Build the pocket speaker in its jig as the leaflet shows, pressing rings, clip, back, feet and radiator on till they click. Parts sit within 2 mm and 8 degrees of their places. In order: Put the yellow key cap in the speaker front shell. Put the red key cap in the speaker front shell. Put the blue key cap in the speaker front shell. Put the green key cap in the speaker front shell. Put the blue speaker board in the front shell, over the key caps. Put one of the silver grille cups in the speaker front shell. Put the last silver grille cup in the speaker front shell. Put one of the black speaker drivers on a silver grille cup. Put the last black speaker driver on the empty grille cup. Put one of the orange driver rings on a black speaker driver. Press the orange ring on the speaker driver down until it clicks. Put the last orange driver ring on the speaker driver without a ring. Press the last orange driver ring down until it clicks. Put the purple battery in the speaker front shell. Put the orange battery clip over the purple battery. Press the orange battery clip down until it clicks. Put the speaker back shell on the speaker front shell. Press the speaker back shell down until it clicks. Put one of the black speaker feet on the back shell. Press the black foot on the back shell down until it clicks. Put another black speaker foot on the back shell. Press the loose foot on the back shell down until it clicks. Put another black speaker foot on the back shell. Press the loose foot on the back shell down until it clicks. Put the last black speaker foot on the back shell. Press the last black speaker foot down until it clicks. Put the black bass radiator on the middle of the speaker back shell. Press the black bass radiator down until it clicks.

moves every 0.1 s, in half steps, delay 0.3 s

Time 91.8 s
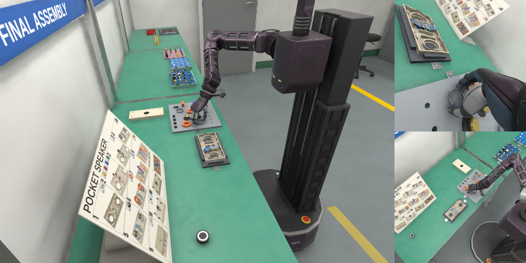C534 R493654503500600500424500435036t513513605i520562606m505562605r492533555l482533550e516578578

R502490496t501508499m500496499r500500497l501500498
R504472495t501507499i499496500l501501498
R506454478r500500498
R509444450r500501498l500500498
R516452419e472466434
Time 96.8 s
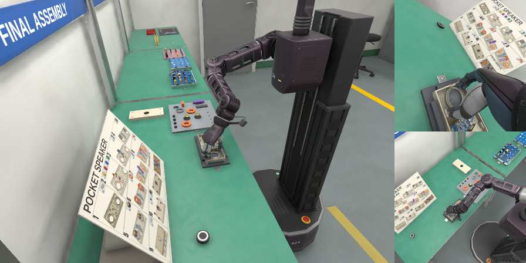C534 R506652437500600500424500435048t513508605i519568606m505570605r492533553l482533547e513595519

R493458518i501503500r500500501e486468518
R479456551i500499501r500501501e479468551
R465466582e476474584
R460480599i500498500e482482597
R459492604e488484603
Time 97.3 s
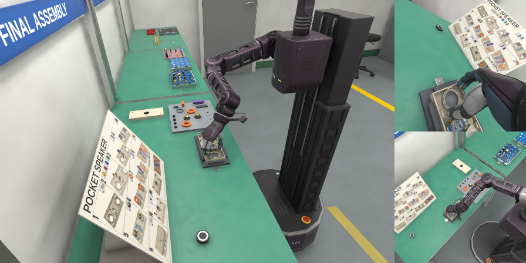C534 R505646439500600500424500435051t513508605i520573605m505570605r492533555l482532550e511591524

R459498604i500499500
R458500603
R460500602
R458498603
R458498603
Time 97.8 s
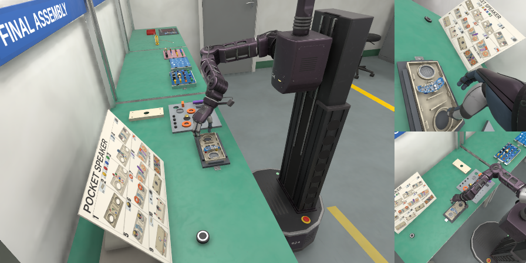C534 R494642464500600499424500435050t513508605i520570605m505570605r492534555l482532550e508588550

R458500603
R460500602
R457500601
R457500601
R458500603
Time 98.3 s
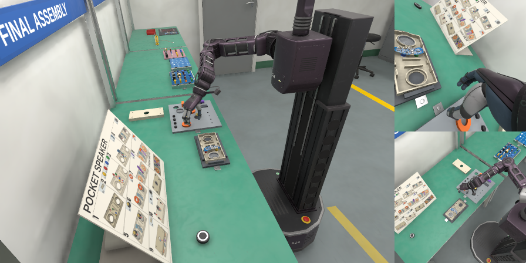C534 R483642491500600499424500435049t513508605i520570606m505570605r492534555l482532550e515586574

R458500603
R458504600
R458512600e532490541
R466520584
R477528558
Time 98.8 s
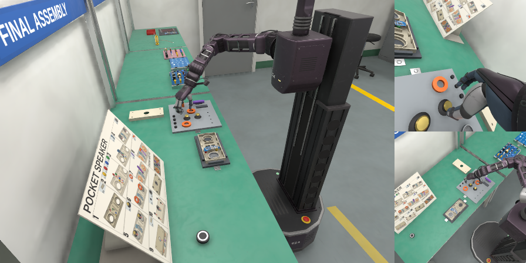C534 R472642517500600499424500435049t513508605i520570606m505570605r492534555l482532550e525584590

R487528533
R496516511
hold
hold
hold
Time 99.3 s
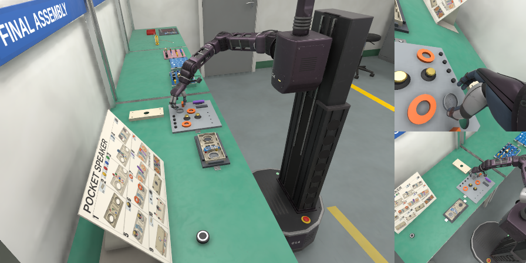C534 R466648534500600499424500435049t513508605i520570606m505570605r492534555l482532550e528584594

hold
hold
R502498496
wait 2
R503498498
hold
